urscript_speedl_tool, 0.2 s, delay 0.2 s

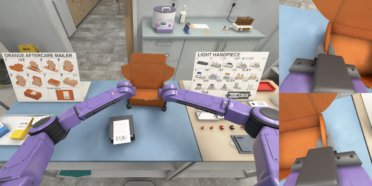R 158 597 525, 4 75 66, 100 0 -5, 13. L -66 594 539, 4 75 66, 100 0 -5, 14. Base. Head 0 49. Camera 628, 0 75 66, 100 0 0

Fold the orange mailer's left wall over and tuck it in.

speedl(in_tool([0.000, 0.000, 0.000, 0.00, 0.00, 0.00]), a=5) # right
rq_move(232) # right
speedl(in_tool([-0.010, 0.001, 0.012, 0.00, 0.00, 0.00]), a=5) # left
rq_move(228) # left
set_base([0.000, 0.000, 0.00])
set_head([0.00, 0.00])
